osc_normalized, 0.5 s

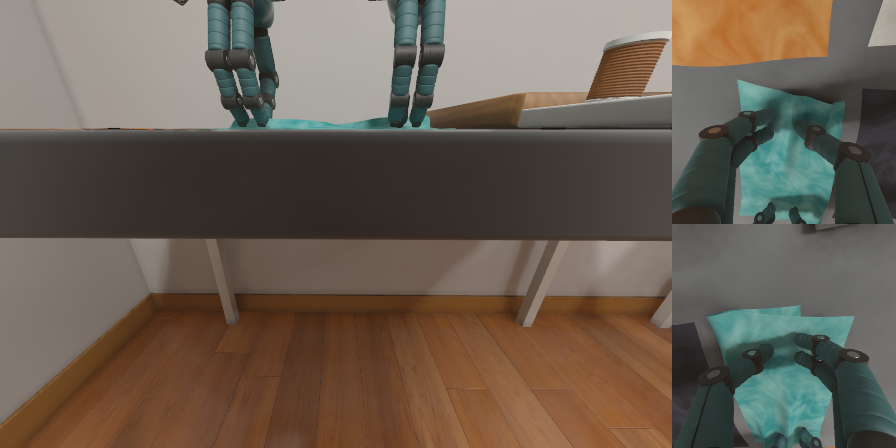R 463 -77 19, -1 0 -100, -99 10 1, 22, tips 0 -20 146, 12 19 147, -12 19 147. L 475 94 20, 0 -1 -100, 99 -11 1, 22, tips 0 20 145, 12 -19 147, -12 -19 147. Base. Head 0 23. Camera 176 0 0, 92 0 -39, 0 -100 0

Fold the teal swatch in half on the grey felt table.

[0.006, 0.001, -0.009, 0.000, -0.001, 0.014, 0.65, 0.000, 0.000, 0.000, 0.000, 0.000, 0.000, 0.000, 0.000, 0.000, 0.000, 0.000, -0.006, 0.000, 0.000, 0.000, 0.65, 0.000, 0.000, 0.000, 0.000, 0.000, 0.000, 0.000, 0.000, 0.000, 0.000, 0.000, 0.000, 0.000, 0.000]
